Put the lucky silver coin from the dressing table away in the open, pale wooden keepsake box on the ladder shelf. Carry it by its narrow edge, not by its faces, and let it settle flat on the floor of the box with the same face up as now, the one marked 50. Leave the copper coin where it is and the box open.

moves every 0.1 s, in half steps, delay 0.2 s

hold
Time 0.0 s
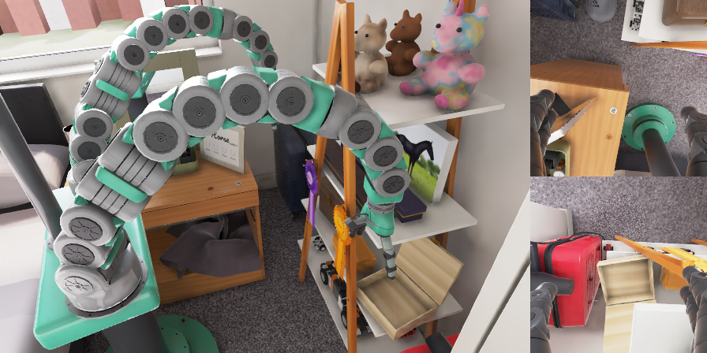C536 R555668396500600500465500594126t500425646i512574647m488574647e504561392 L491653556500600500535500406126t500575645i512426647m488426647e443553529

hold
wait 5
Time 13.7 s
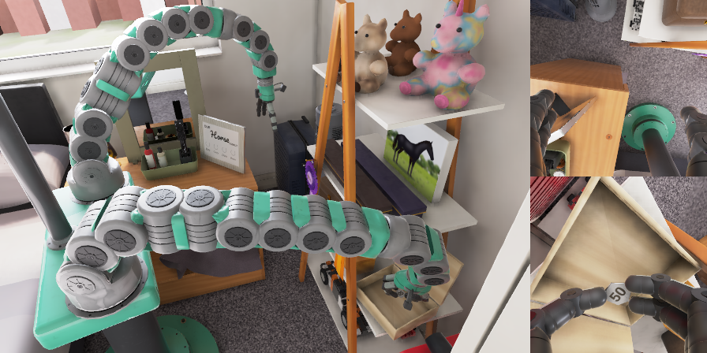C536 R585728406495594532408483536018t500480630i512514630m488517631e534631379 L491653556500600500535500406126t500575645i512426647m488426647e443553529

R497532512503506499500
R497538514503506499500
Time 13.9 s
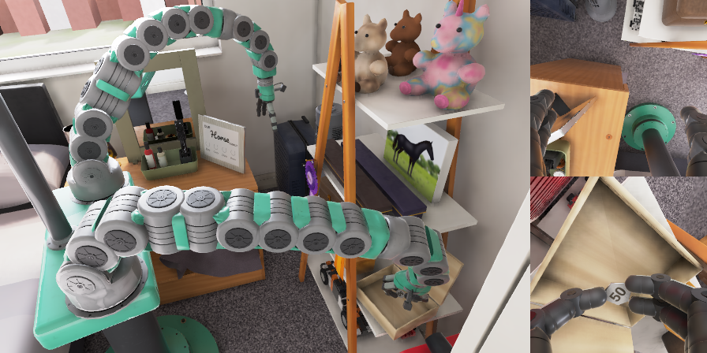C536 R585730407495594533409483536018t500480630i512514630m488517631e534632379 L491653556500600500535500406126t500575645i512426647m488426647e443553529

R497544516
R498548517
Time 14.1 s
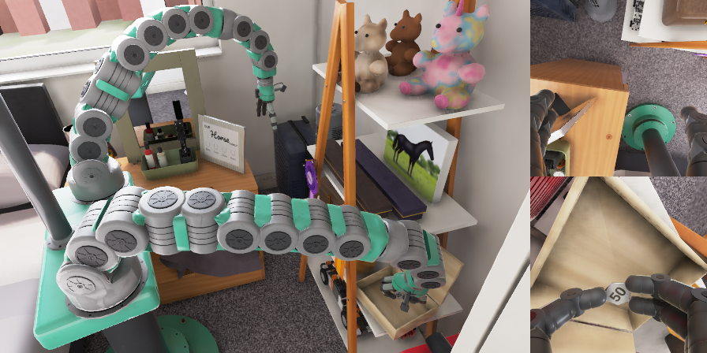C536 R585733408496594534409482539018t500480630i512514630m488517631e534635380 L491653556500600500535500406126t500575645i512426647m488426647e443553529

R501540516i500499500m500494497
R500534513
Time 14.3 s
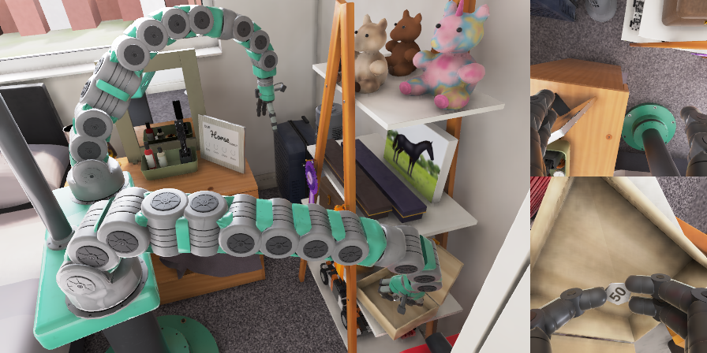C536 R584739410496594534410482539018t500480630i512514630m488517631e533639380 L491653556500600500535500406126t500575645i512426647m488426647e443553529

R498530513
R497524510
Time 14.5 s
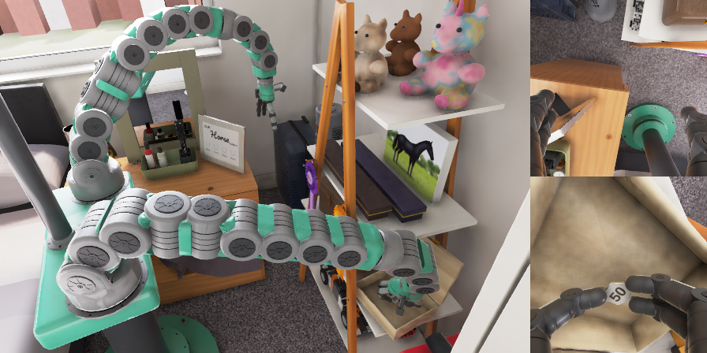C536 R585743412496594534410482539018t500480630i512514631m488517631e533644382 L491653556500600500535500406126t500575645i512426647m488426647e443553529

R499514506
R501508503
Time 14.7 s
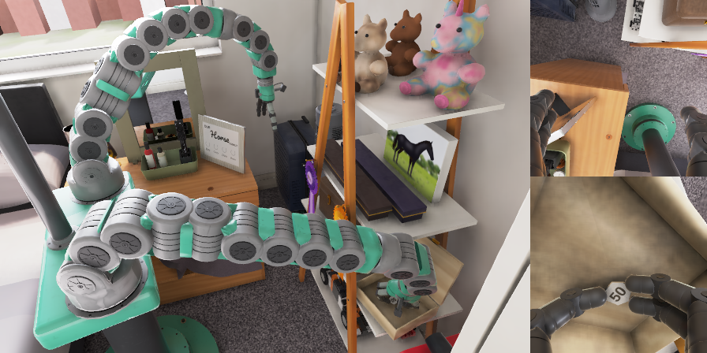C536 R584746413496594534410482539018t500480630i512514631m488517631e533648382 L491653556500600500535500406126t500575645i512426647m488426647e443553529

hold
hold
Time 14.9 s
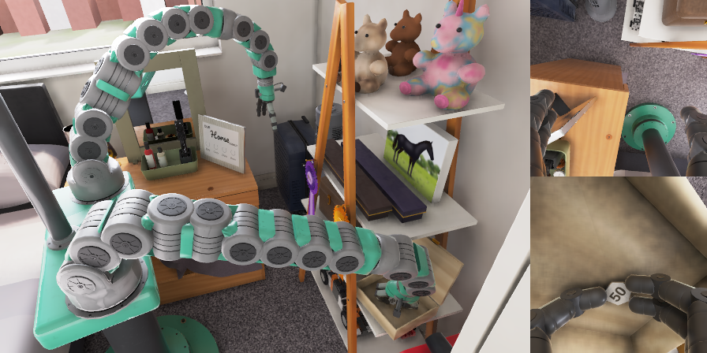C536 R584747413496594534410482539018t500480630i512514631m488517631e533649383 L491653556500600500535500406126t500575645i512426647m488426647e443553529

Ri500499500m500495498
Rt500501499m500498499
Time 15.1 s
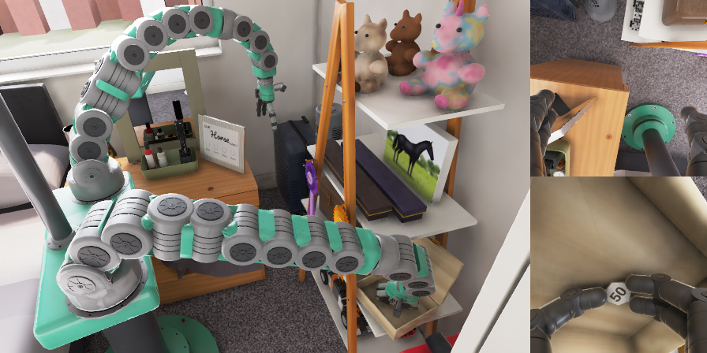C536 R584747413496594534410482539018t500481630i512514631m488517631e533650383 L491653556500600500535500406126t500575645i512426647m488426647e443553529

Rt500499500i500501500m500501500
Rt500498500i500502500
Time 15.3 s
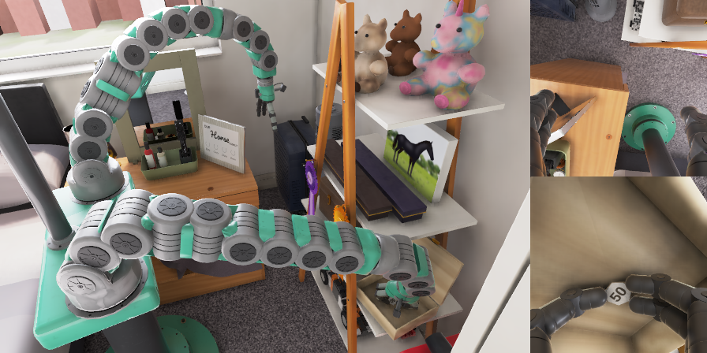C536 R584747413496594534410482539018t500481630i512514631m488517631e533650383 L491653556500600500535500406126t500575645i512426647m488426647e443553529

Rt500497500i500503500m500503500
Rt500496500i500503500m500503500
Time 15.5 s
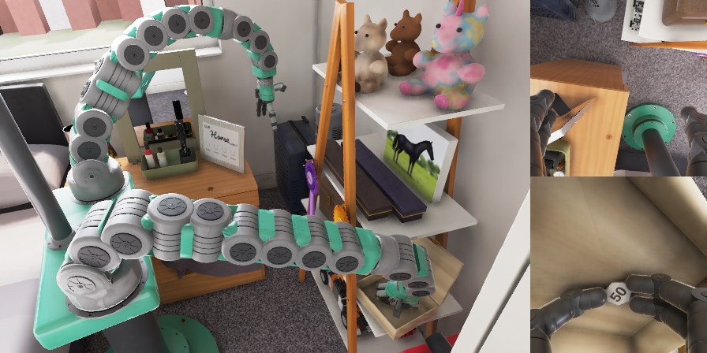C536 R584748413496594534410482539018t500480629i512515631m488517631e533650383 L491653556500600500535500406126t500575645i512426647m488426647e443553529

Rt500493501i500507500m500506500
hold
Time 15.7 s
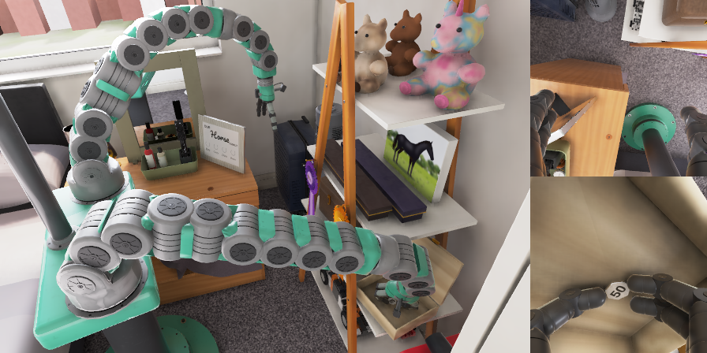C536 R584748413496594534410482539021t500479629i512516631m488519631e533650383 L491653556500600500535500406126t500575645i512426647m488426647e443553529

Rt500495501m500503499
Rt500496501
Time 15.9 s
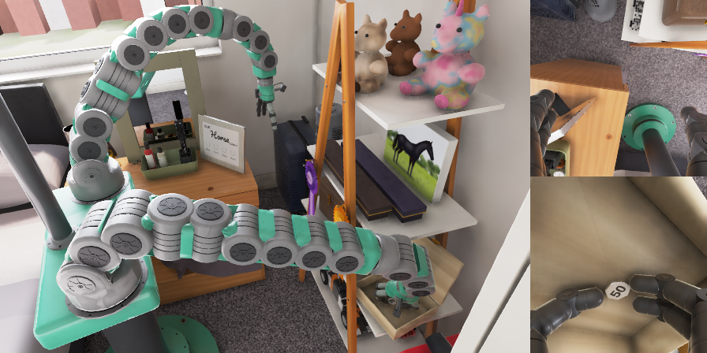C536 R584747413497594534410482539026t500477629i512519631m488521631e533650383 L491653556500600500535500406126t500575645i512426647m488426647e443553529

R500500500
R500488496
R501472489
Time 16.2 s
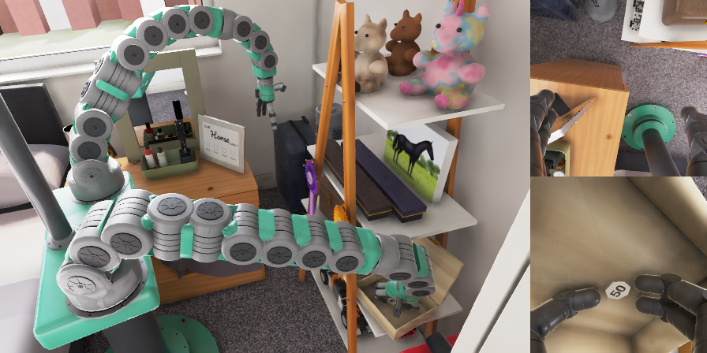C536 R584747413497594534410482539031t500474629i512522631m488523631e533649383 L491653556500600500535500406126t500575645i512426647m488426647e443553529

R498454481t500502500
R492442476t500503499
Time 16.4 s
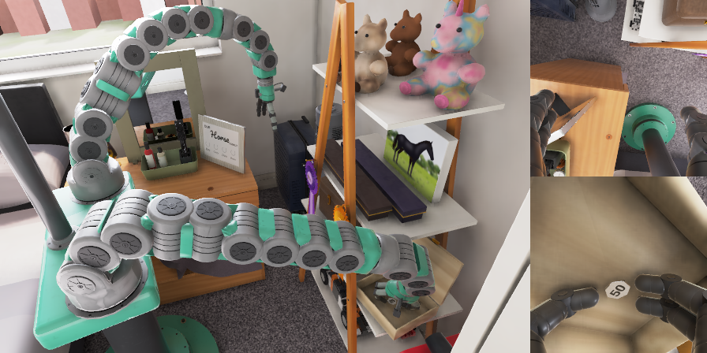C536 R584746413497594534410482539033t500473630i512523631m488523631e533648383 L491653556500600500535500406126t500575645i512426647m488426647e443553529

R480436468499502502500
R467432459t500502500
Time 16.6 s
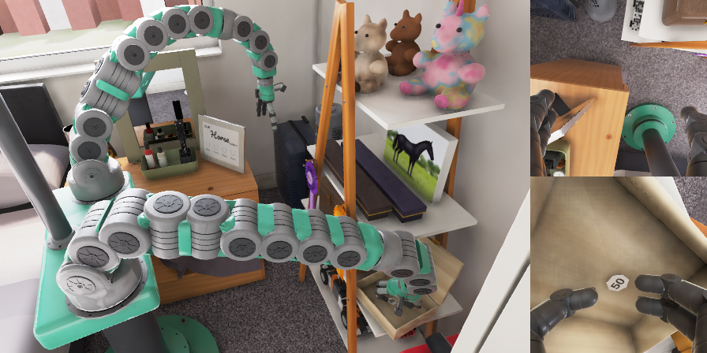C536 R584742411497594534410483539033t500472630i512523631m488523631e533642381 L491653556500600500535500406126t500575645i512426647m488426647e443553529

R455436456496510505500
R445444453491524509500
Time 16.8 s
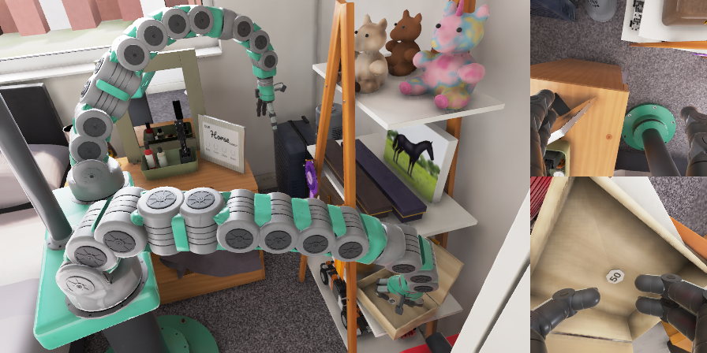C536 R583735408498594534410483540031t500474629i512523631m488523631e533633379 L491653556500600500535500406126t500575645i512426647m488426647e443553529

R444454459490530511500
R444462464490532511500
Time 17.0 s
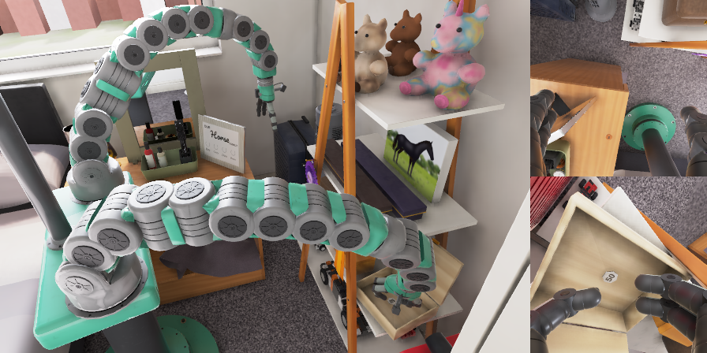C536 R578728403499594533412483544030t500475629i512523631m488523631e531621376 L491653556500600500535500406126t500575645i512426647m488426647e443553529

R442468463490532511500
R440468464491532514500
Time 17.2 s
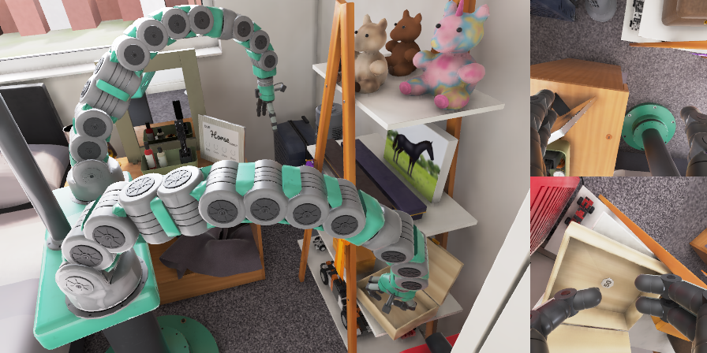C536 R572723398500595530418483554030t500476630i512523631m488523631e527611375 L491653556500600500535500406126t500575645i512426647m488426647e443553529

R442470465491530514500
R439472466492524512500
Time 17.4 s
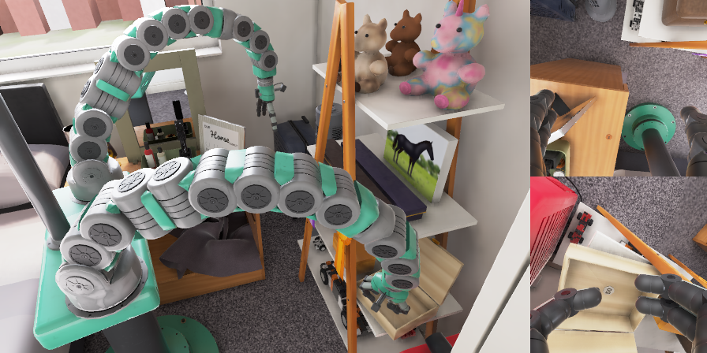C536 R566719394500596527425482564030t500476630i512523631m488523631e524604374 L491653556500600500535500406126t500575645i512426647m488426647e443553529

R447476472496516509500
R460480478497510505500
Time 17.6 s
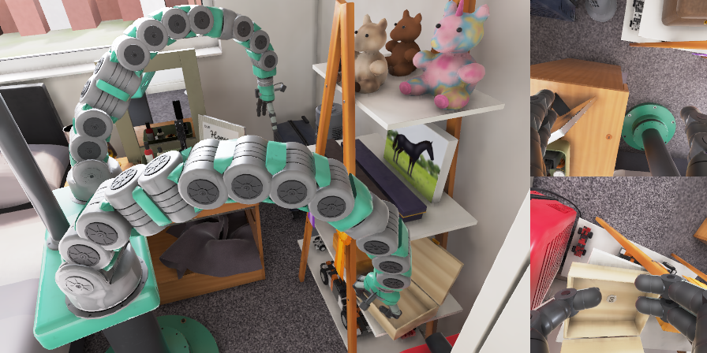C536 R559716390500597524434482573030t500476630i512523631m488523631e521598372 L491653556500600500535500406126t500575645i512426647m488426647e443553529

R478488487
hold
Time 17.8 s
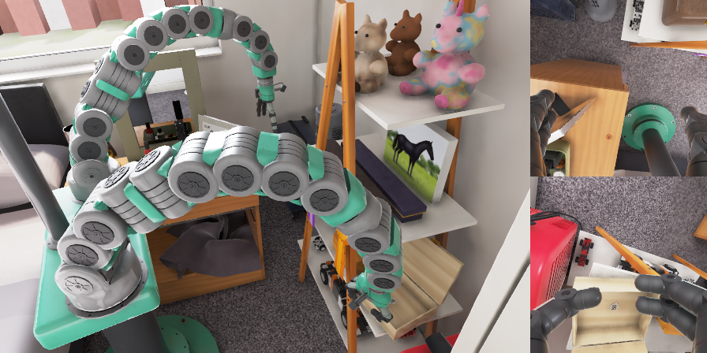C536 R553713387499597523440481577030t500476630i512523631m488523631e517593370 L491653556500600500535500406126t500575645i512426647m488426647e443553529

hold
R498500499
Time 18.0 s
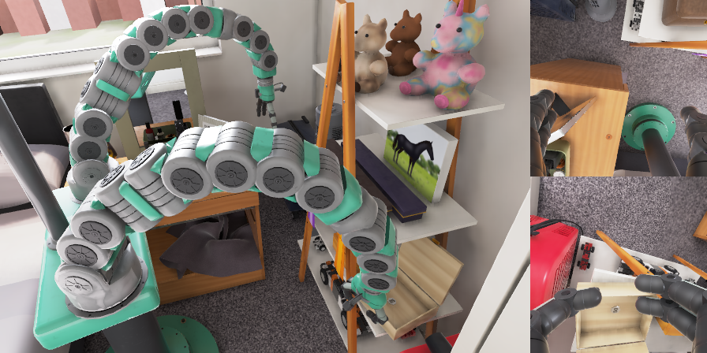C536 R551712385499598522441481579030t500476630i512523631m488523631e516591369 L491653556500600500535500406126t500575645i512426647m488426647e443553529

hold
hold
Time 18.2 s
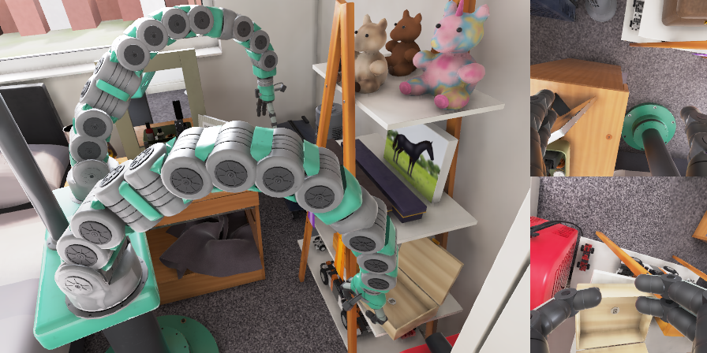C536 R550712385498598522441481579030t500476630i512523631m488523631e516591369 L491653556500600500535500406126t500575645i512426647m488426647e443553529

hold
hold
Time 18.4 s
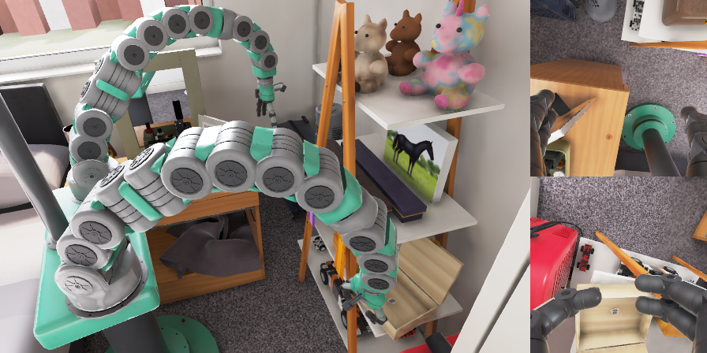C536 R550712385498598522441481579030t500476630i512523631m488523631e516591369 L491653556500600500535500406126t500575645i512426647m488426647e443553529

hold
hold
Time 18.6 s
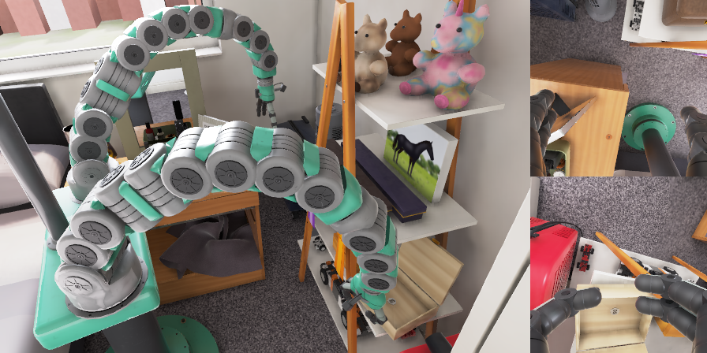C536 R550712385498598522441481579030t500476630i512523631m488523631e516591369 L491653556500600500535500406126t500575645i512426647m488426647e443553529

hold
hold
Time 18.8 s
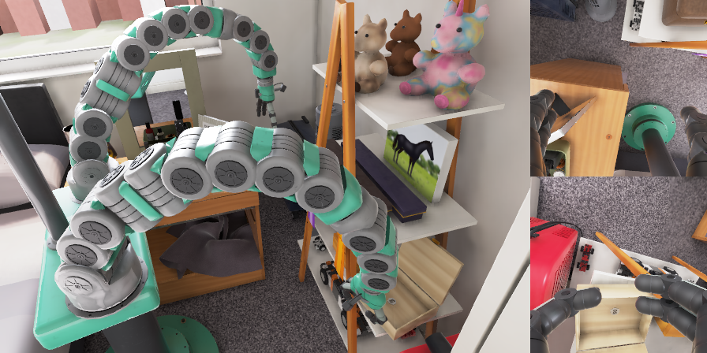C536 R550712385498598522441481579030t500476630i512523631m488523631e516591369 L491653556500600500535500406126t500575645i512426647m488426647e443553529

hold
hold
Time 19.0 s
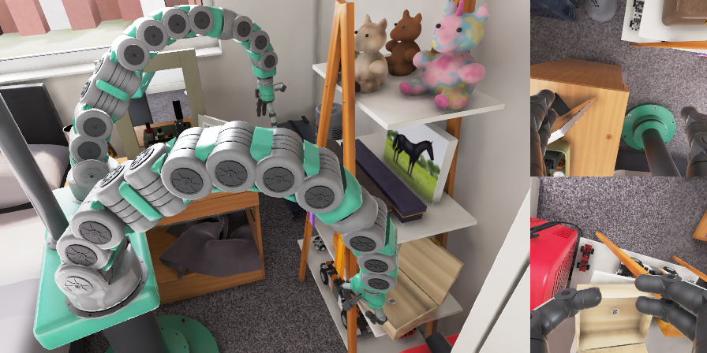C536 R550712385498598522441481579030t500476630i512523631m488523631e516591369 L491653556500600500535500406126t500575645i512426647m488426647e443553529

done
